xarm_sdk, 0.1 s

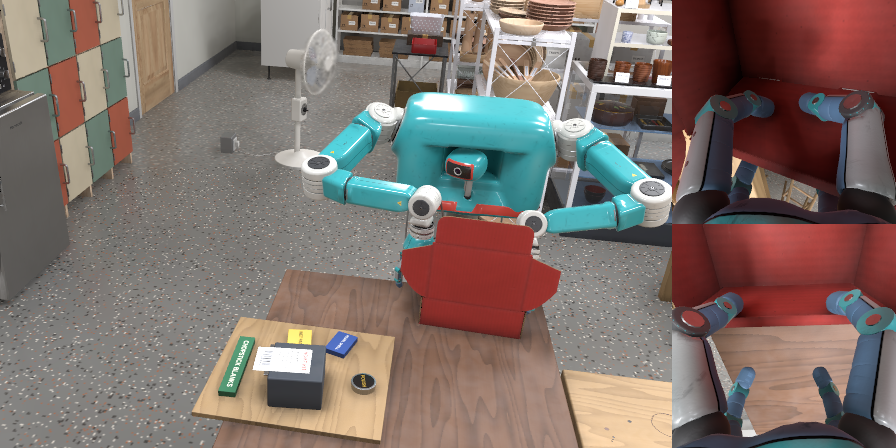R 427 -130 81, 0 -1 -100, 63 -77 0, 88, tips 0 -51 123, 53 0 123, 0 50 123, -50 0 123. L 456 129 44, 40 -4 -92, -71 -64 -28, 36, tips 0 26 121, 20 0 120, 0 -24 121, -22 0 120. Base. Camera 1880 -166 940, -89 -11 -45, -14 99 4
right.set_servo_cartesian([427.2, -129.9, 80.8, 180.0, 0.4, 39.3])
right.set_gripper_position(594)
right.move_thumb(0.0, -51.3, 123.4)
right.move_index(52.5, 0.0, 123.1)
right.move_middle(0.0, 50.2, 123.2)
right.move_ring(-50.2, 0.0, 123.0)
left.set_servo_cartesian([455.9, 129.2, 43.6, -162.9, -16.7, -53.1])
left.set_gripper_position(245)
left.move_thumb(0.0, 26.1, 121.1)
left.move_index(20.3, 0.0, 120.1)
left.move_middle(0.0, -23.7, 121.0)
left.move_ring(-22.2, 0.0, 120.3)
base.move(0.0, 0.0, 0.0)

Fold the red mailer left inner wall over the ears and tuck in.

right.set_servo_cartesian([427.7, -130.4, 80.6, 179.9, 0.4, 39.2])
right.set_gripper_position(596)
right.move_thumb(0.0, -51.1, 123.5)
right.move_index(50.8, 0.0, 123.1)
right.move_middle(0.0, 50.9, 123.1)
right.move_ring(-50.9, 0.0, 123.0)
left.set_servo_cartesian([456.6, 132.3, 39.9, -159.5, -19.5, -54.1])
left.set_gripper_position(0)
left.move_thumb(0.0, 4.4, 110.2)
left.move_index(-7.3, 0.0, 102.4)
left.move_middle(0.0, 6.1, 103.0)
left.move_ring(6.8, 0.0, 103.4)
